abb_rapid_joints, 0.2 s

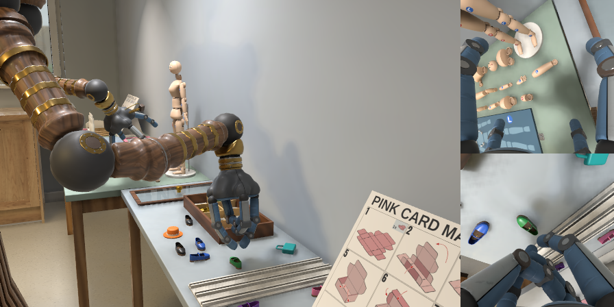R joints 65 47 -95 103 33 -105 120, 604 -363 67, 1 -29 -96, 11 -95 29, 0, tips 0 34 114, 13 0 179, -1 -8 139, -12 0 179. L joints 107 69 -129 144 8 -81 165, 447 466 180, 52 35 -78, 45 -89 -10, 195, tips 0 110 179, 110 0 179, 0 -110 179, -110 0 179. Torso joints 459. Base. Camera 278 -1301 500, 30 93 -21, 95 -31 0
T_ROB_R: MoveAbsJ [64.7,47.2,-95.4,103.2,33.3,-104.6,119.9], vmax, fine, tool0;
T_ROB_R: g_MoveTo 0.0;
T_ROB_R: Set_thumb [0.0,34.5,114.4];
T_ROB_R: Set_index [12.8,-0.2,179.4];
T_ROB_R: Set_middle [-0.5,-8.0,138.9];
T_ROB_R: Set_ring [-12.5,-0.3,178.8];
T_ROB_L: MoveAbsJ [107.0,69.1,-129.1,144.2,7.9,-81.2,165.0], vmax, fine, tool0;
T_ROB_L: g_MoveTo 195.4;
T_ROB_L: Set_thumb [0.0,109.7,178.8];
T_ROB_L: Set_index [109.8,0.0,178.8];
T_ROB_L: Set_middle [0.0,-109.8,178.8];
T_ROB_L: Set_ring [-109.8,0.0,178.8];
Set_torso [459.3];
Set_base [0.0,0.0,0.0];

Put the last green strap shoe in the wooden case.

T_ROB_R: MoveAbsJ [64.8,47.2,-95.7,103.0,32.9,-104.5,120.3], vmax, fine, tool0;
T_ROB_R: Set_thumb [0.0,33.8,119.5];
T_ROB_R: Set_index [13.3,0.0,179.8];
T_ROB_R: Set_middle [-0.3,-15.9,127.7];
T_ROB_R: Set_ring [-12.4,-0.4,178.8];
T_ROB_L: MoveAbsJ [107.0,69.1,-129.1,144.2,7.9,-81.3,165.0], vmax, fine, tool0;
Set_base [0.1,0.0,0.0];
